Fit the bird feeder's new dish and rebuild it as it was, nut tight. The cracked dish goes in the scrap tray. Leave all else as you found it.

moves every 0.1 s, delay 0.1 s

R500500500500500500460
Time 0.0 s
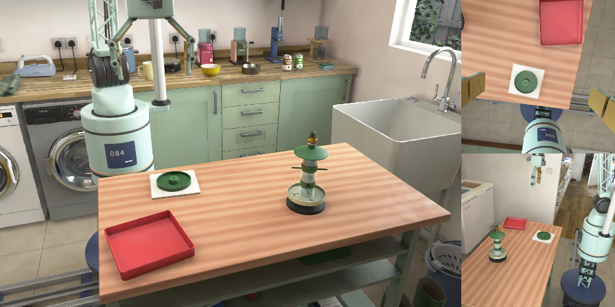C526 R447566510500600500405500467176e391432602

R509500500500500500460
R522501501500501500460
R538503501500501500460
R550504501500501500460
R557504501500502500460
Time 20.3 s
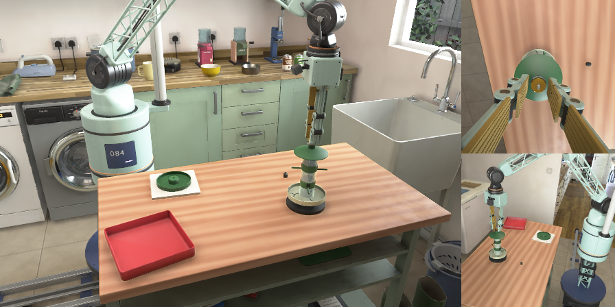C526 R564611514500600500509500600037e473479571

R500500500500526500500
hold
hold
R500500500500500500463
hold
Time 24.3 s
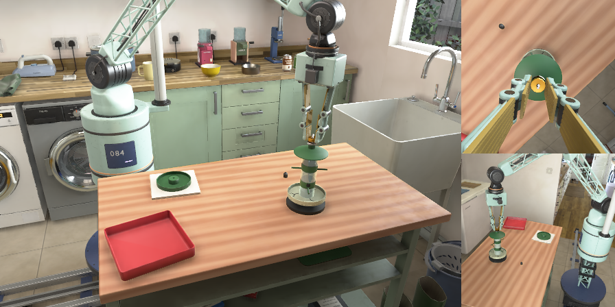C526 R564610514500600500589500454026e472478571

R500500500500456500500
R500500500500456500500
R500500500500456500500
R500500500500457500500
R500500500500457500500
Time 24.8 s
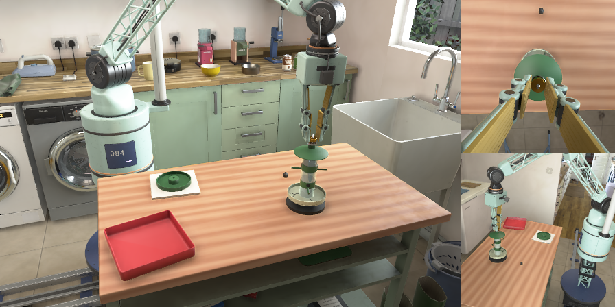C526 R564610514500600501595500531026e473478571

R500500500500456500500
R500500500500459500510
R500500500500474500500
hold
R501500500500499500500
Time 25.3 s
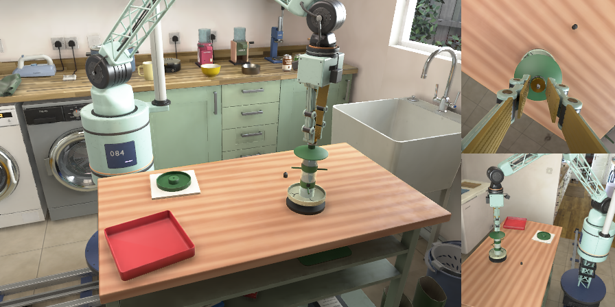C526 R564610514500600500565500576037e473478571

hold
R500500500
hold
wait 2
R500500500500517500500
R500500500500535500500
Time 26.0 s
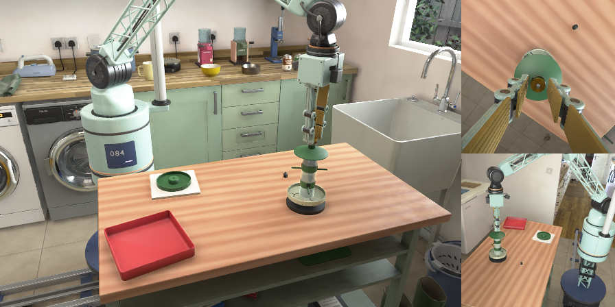C526 R564610514500600500566500575037e473478571

R500500500500544500500
R500500500500544500500
R500500500500544500500
R500500500500543500500
R500500500500543500500
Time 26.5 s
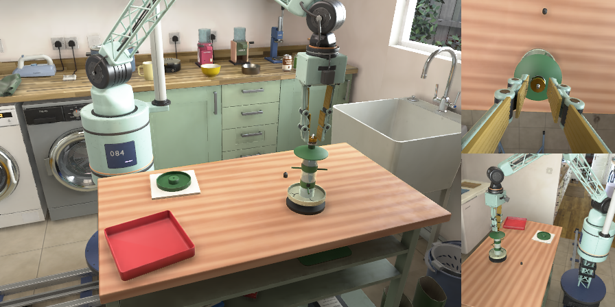C526 R564610514500600500600500507037e473478571

R500500500500544500500
R500500500500544500500
R500500500500544500500
R500500500500543500500
R500500500500543500500
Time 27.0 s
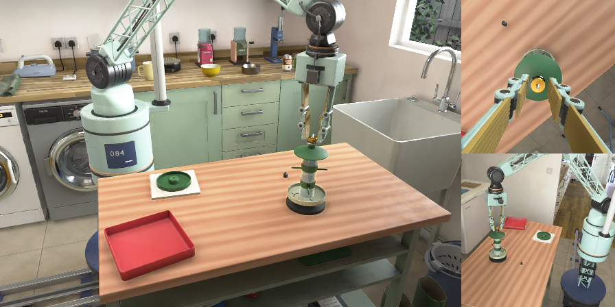C526 R564610514500600500575500434037e472478571

R500500500500543500500
R500500500500544501500
R500500500500544500500
R501501500500543500500
R500500500500543500500
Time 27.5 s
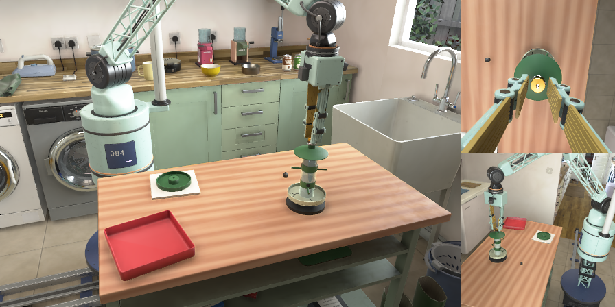C526 R564610514500600500507500400037e473478571

R500500500500543500500
R500500500500543500500
R500499500500544500500
R500500500500544500500
R500501501500544500500
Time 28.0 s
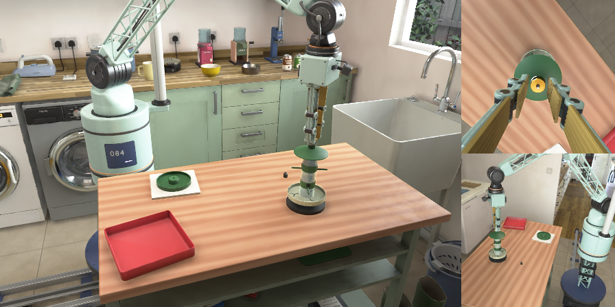C526 R565610514500600500434500425037e473478571

R500500501500543500500
R500500500500543500500
R500500499500543500500
R500500500500544500500
R500500500500544500500
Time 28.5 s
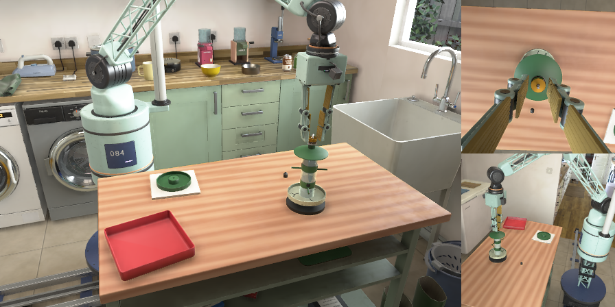C526 R565610514500600500400500493037e473478571

R500500500500544500500
R500500500500543499500
R500501500500543499500
R500499500500543500500
R500499500500544500500
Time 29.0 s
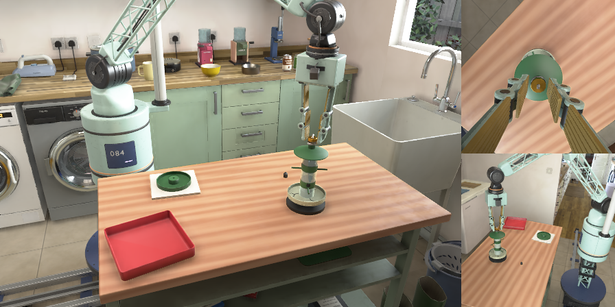C526 R564610514500600500424500566037e473478571

R500501500500544500500
R500500500500544500500
R500500500500543500500
R500500500500543500500
R500500500500543500500
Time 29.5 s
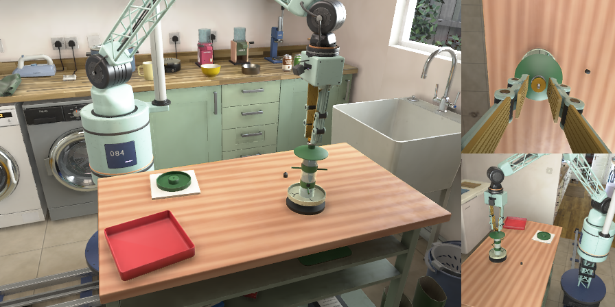C526 R564611514500600500493500600037e473478571

R500500500500541500500
R500500500500526500500
R500500500500510500500
R500500500
R500501500500500500463
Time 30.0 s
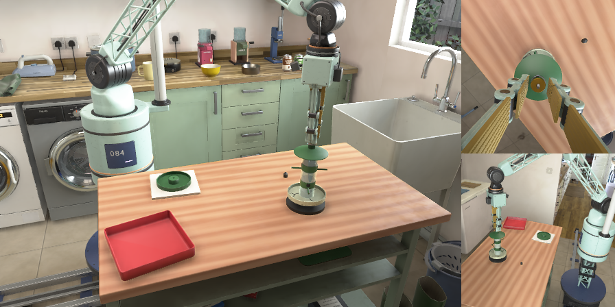C526 R565610514500600500539500592037e473478571

hold
hold
hold
hold
hold
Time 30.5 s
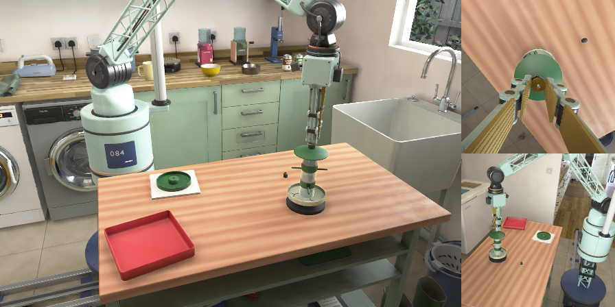C526 R565611514500600500539500592025e473478571

hold
hold
R500500500500482500500
R500500500500465500500
R500500500500457500500
R500500500500457500500
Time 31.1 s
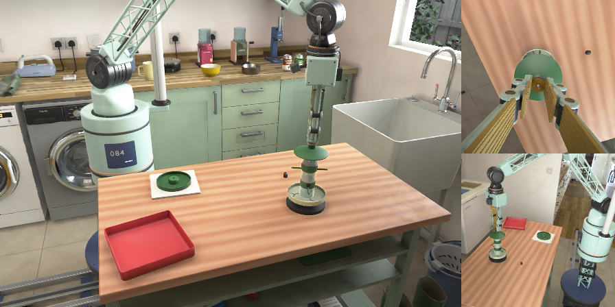C526 R565611514500600500501500600025e473478571

R500500500500456500500
R500500500500456500500
R500500500500456500500
R500500500500457500500
R500500500500457500500
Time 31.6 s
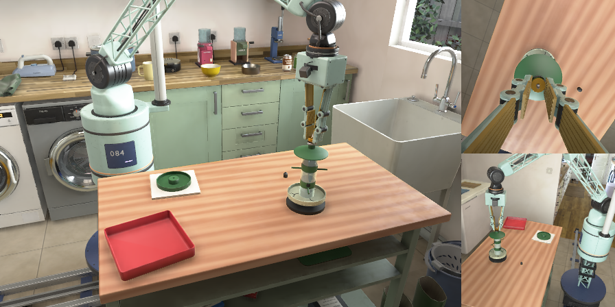C526 R564610514500600500430500571025e473478571

R500500500500457500500
R500500499500456500500
R500499499500456500500
R500500499500456500500
R500500500500457500500
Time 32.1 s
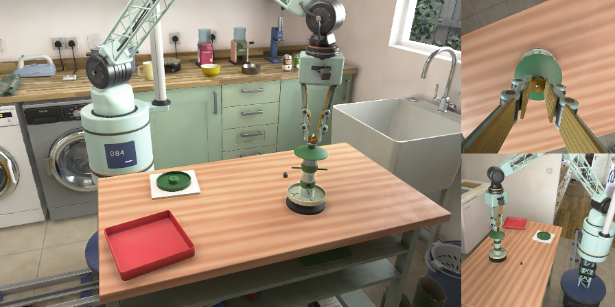C526 R564610514500600500400500500025e472478571

R501500500500457500500
R501499500500456500500
R501500499500456500500
R500500499500457500500
R501500499500457500500
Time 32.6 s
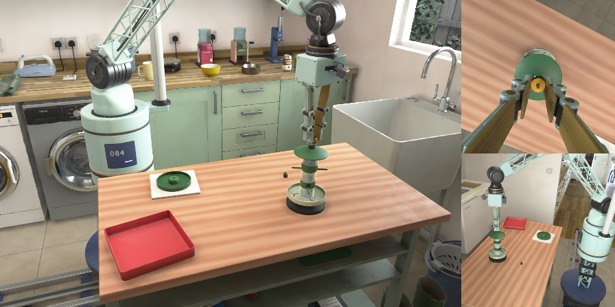C526 R564610514500600500429500430025e472478571

R501499500499456500500
R501500500499456500500
R501500500500457500500
R501500500500457500500
R501499500500456500500
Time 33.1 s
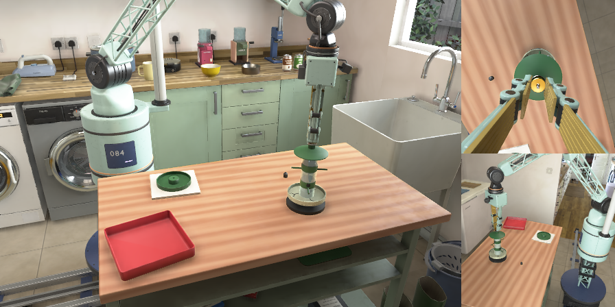C526 R564610514500600500500500400025e473478571

R501500500500456500500
R501500500500457500500
R501500500500457499500
R501499500500456499500
R501499500500456500500
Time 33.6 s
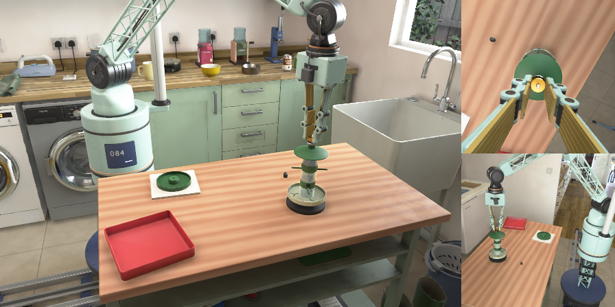C526 R564610514500600500571500429025e473478571

R501499500500457500500
R501499500500457499500
R500499501500456499500
R501498500500456500500
R500498500500456500500
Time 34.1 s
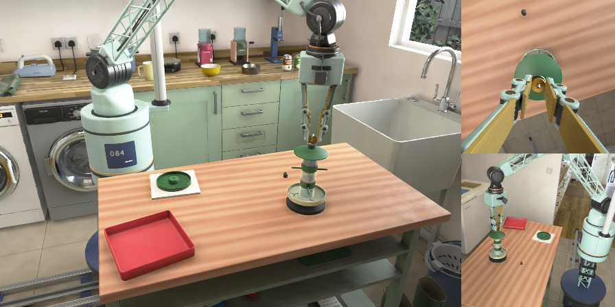C526 R564610514500600500600500500025e473478571

R500498500500456500500
R500498501500457500500
R500498501500457500500
R500497500500459500500
R500497500500474500500
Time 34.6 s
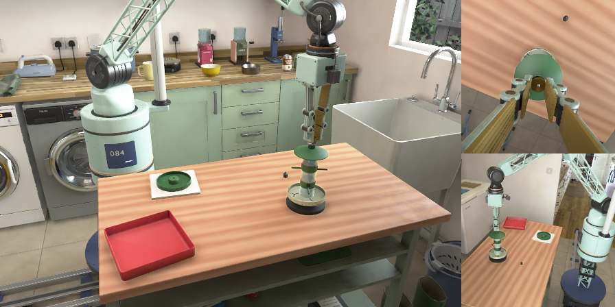C526 R564610514500600500572500570025e473478571

R500497500500490500500
hold
hold
R500497500500500500512
hold
hold
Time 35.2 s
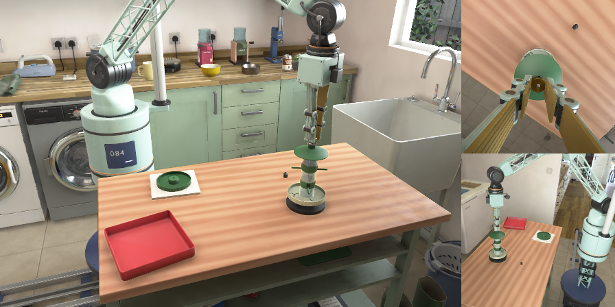C526 R565610514500600500565500576025e473478571

hold
hold
hold
R500501501500503500500
R500501500500517500500
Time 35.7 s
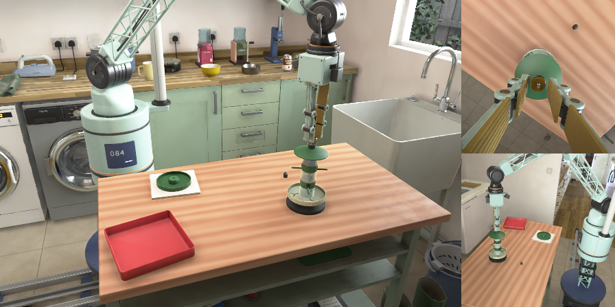C526 R565609514500600500565500576037e473478571

R500501500500533500500
R500500500500542500500
R500500500500544500500
R500500500500544500500
R500500500500544500500
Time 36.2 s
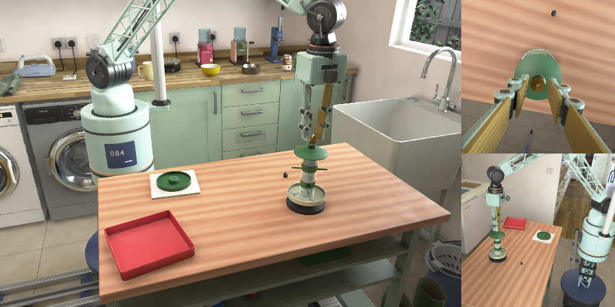C526 R565610514500600500597500523037e473478571

R500500500500544500500
R500500500500543500500
R500500500500543500500
R500500500500544500500
R500500500500544500500
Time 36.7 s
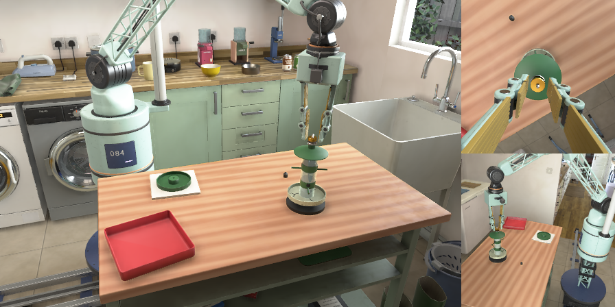C526 R565610514500600500585500448037e473478571

R500500500500544500500
R500500500500543500500
R500500500500543500500
R500501500500543500500
R500500500500543500500
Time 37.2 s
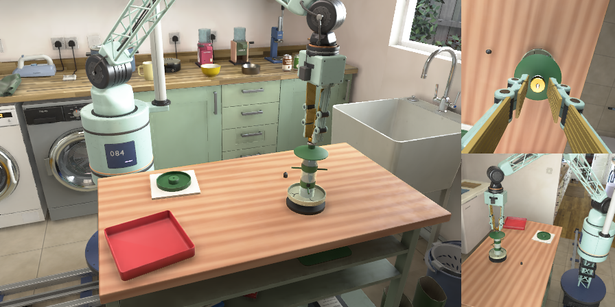C526 R565610514500600500523500403037e472478571

R500500500500544500500
R500500500500544500500
R500500500500543500500
R500500500500543500500
R500500501500544500500
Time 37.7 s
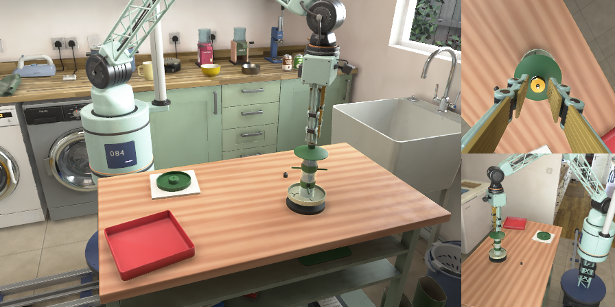C526 R565610514500600500447500415037e473478571

R500501500500544500500
R500501500500543500500
R500500500500543500500
R500500500500543500500
R500500500500543500500
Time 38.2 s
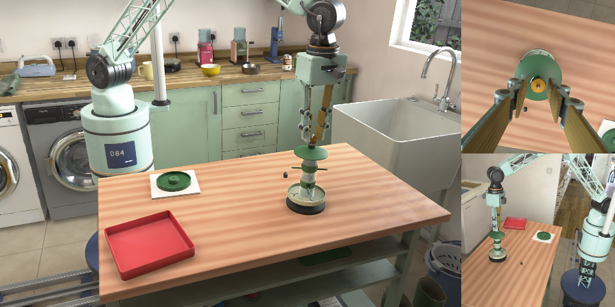C526 R565610514500600500403500477037e473478571

R500500500500544500500
R500500500500544500500
R500500500500544500500
R500500500500543500500
R500500500500543500500
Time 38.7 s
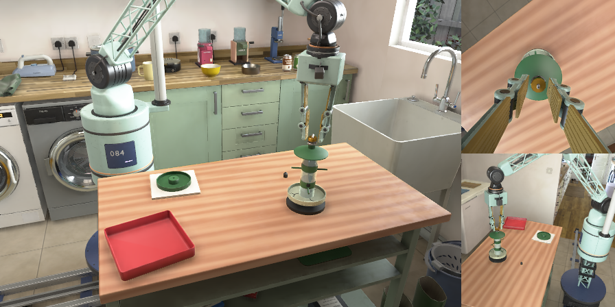C526 R565610514500600500415500553037e473478571

R500500500500543499500
R500501500500544500500
R500500500500544500500
R501500500500543500500
R500500500500543500500
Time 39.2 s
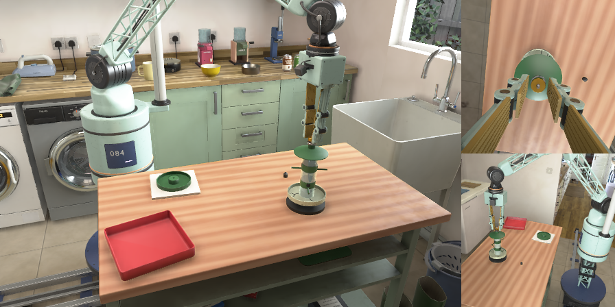C526 R565610514500600500478500597037e473478571

R499500500500543500500
R500500500500541500500
R500500500500526500500
R500500500500510500500
hold
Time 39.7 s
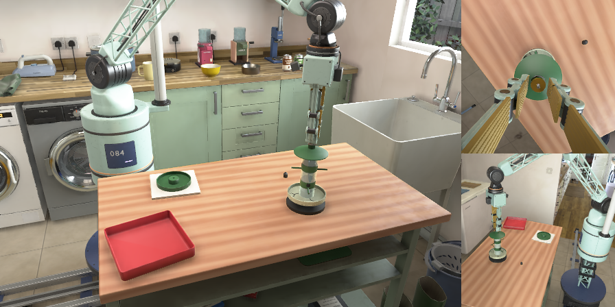C526 R565610514500600500539500592037e473478571

R500500500500499500463
hold
hold
hold
hold
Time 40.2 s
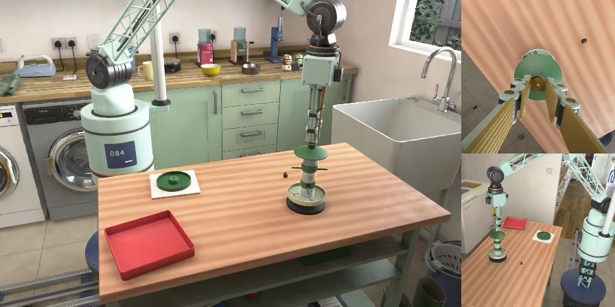C526 R565610514500600500538500592027e473478571

hold
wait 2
R500500500500483500500
R500500500500466500500
R500500500500457500500
R500500500500456500500
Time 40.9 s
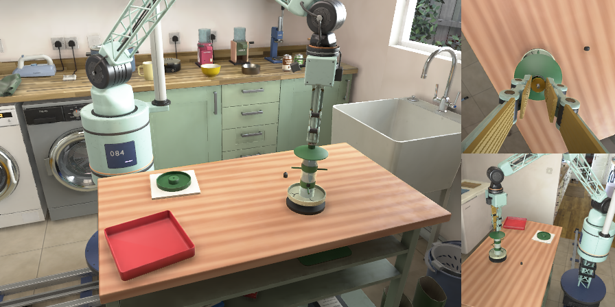C526 R565610514500600500508500600026e473478571

R500500500500456500500
R500500500500457500500
R500500500500457500500
R500500500500456500500
R500500500500456500500
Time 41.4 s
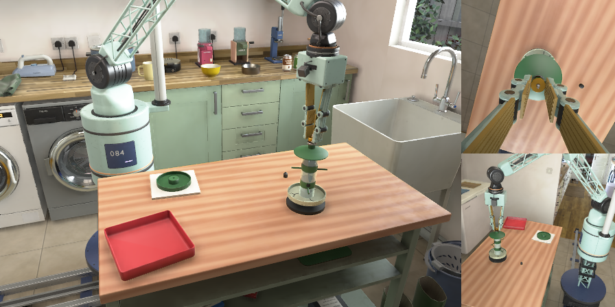C526 R565610514500600500436500576026e473478571

R500500500500456500500
R500500499500457500500
R500500499500457500500
R500500499500457500500
R500500500500456500500
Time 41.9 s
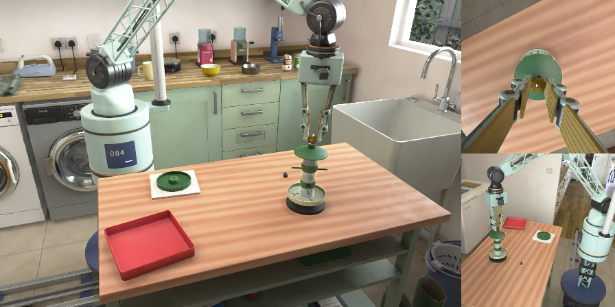C526 R564610514500600500400500508026e473478571

R500500500500456500500
R500500499500457500500
R501500499500457500500
R501500499500456500500
R501500500500456500500
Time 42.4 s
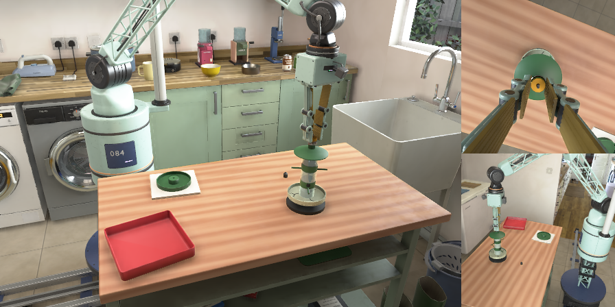C526 R564610514500600500424500435026e473478571

R501500500500457500500
R501500500500457500500
R501500500500457500500
R501500500500456499500
R501500500500456499500
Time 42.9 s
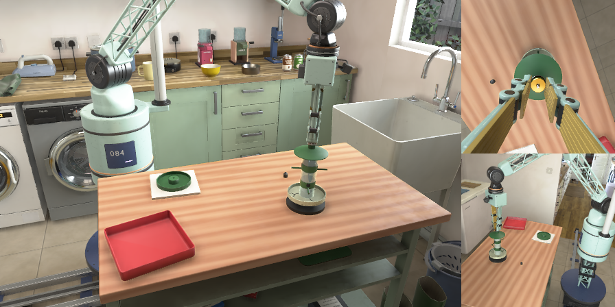C526 R564610514499600500492500400026e473478571

R501500500500457500500
R501500500500457500500
R501500500500457500500
R501500500500456500500
R501499500500456500500
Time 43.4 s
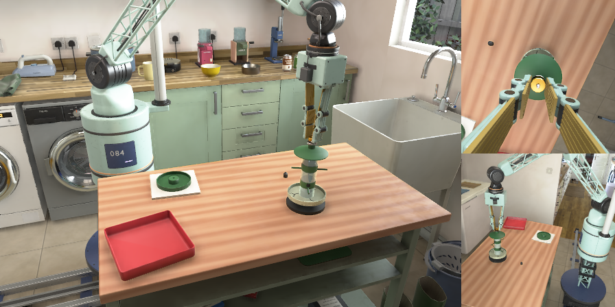C526 R564610514500600500564500423026e473478571

R501499500500456500500
R501499500500457500500
R501499500500457500500
R500499500500457500500
R500498500500456500500
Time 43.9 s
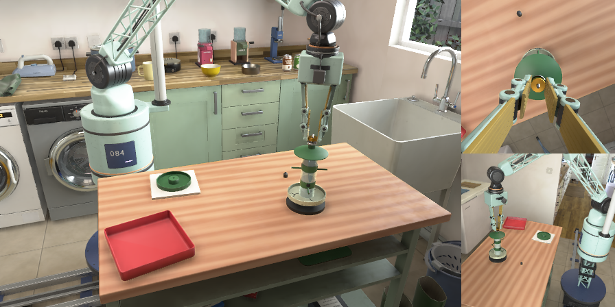C526 R564610514500600500600500491026e472478571

R500498501500456500500
R500498501500456500500
R500498501500457500500
R500497500500460500500
R500497500500474500500
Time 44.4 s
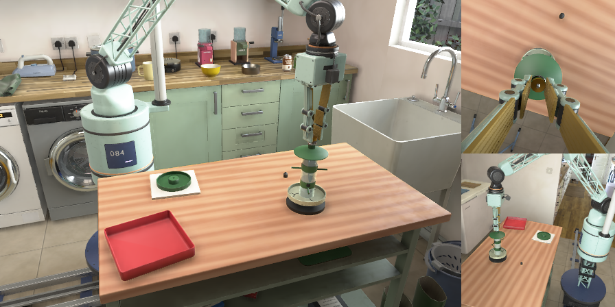C526 R564610514500600500577500564026e472478571

hold
hold
R500497500500500500500
hold
R500497500500500500510
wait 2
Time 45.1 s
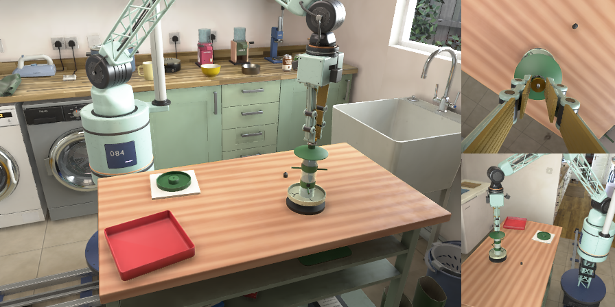C526 R565610514500600500566500575027e472478571

hold
R500502500500503501500
R500502501500517501500
R500501501500533500500
R500500500500542500500
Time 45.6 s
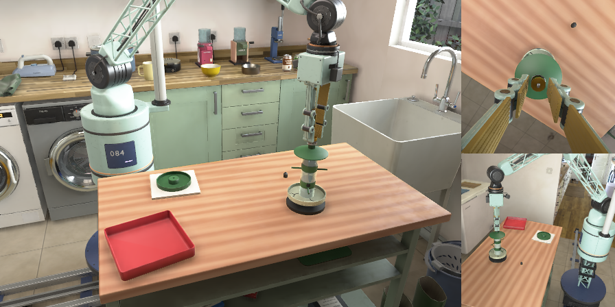C526 R565609514500600500577500564037e473478571

R500500500500544500500
R500501500500544500500
R499500500500544500500
R500499500500543500500
R500500500500543500500
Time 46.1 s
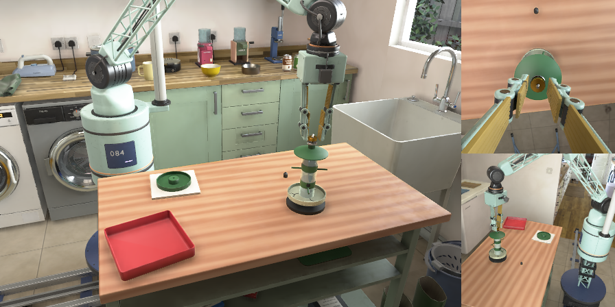C526 R564609514500600500600500491037e472478571

R500501500500544500500
R500501500500544500500
R500500500500543500500
R500500500500543500500
R500500500500543500500
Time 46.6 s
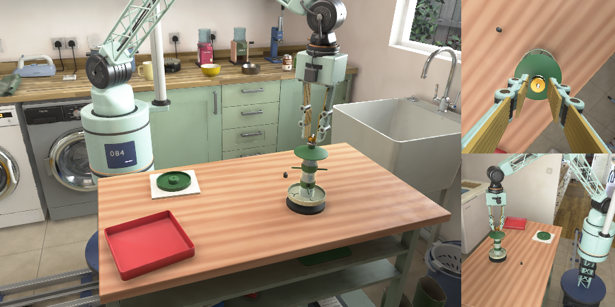C526 R564610514500600500564500423037e473478571

R500500500500544500500
R500500500500544500500
R500500500500543500500
R500500500500543500500
R500500500500543500500
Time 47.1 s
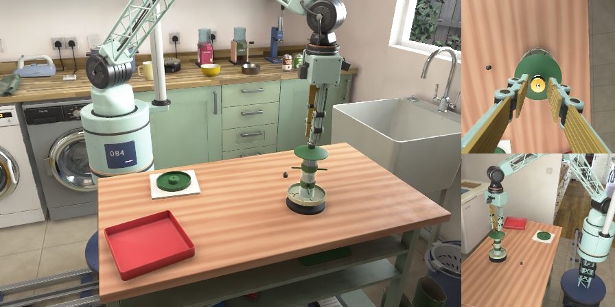C526 R564610514500600500491500400037e472478571

R500500500500543500500
R500500500500544500500
R500500500500544500500
R500500500500543500500
R500500500500543500500
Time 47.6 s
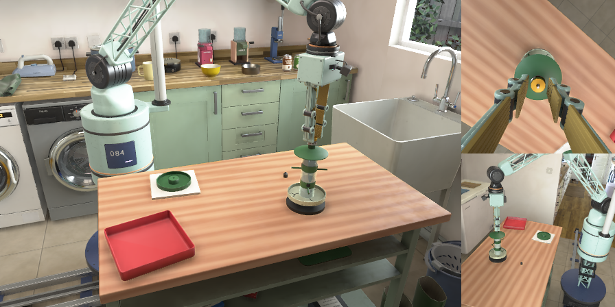C526 R564610514500600500423500436037e472478571

R500501500500543500500
R500501500500544500500
R500500500500544500500
R500500500500543500500
R500500500500543500500
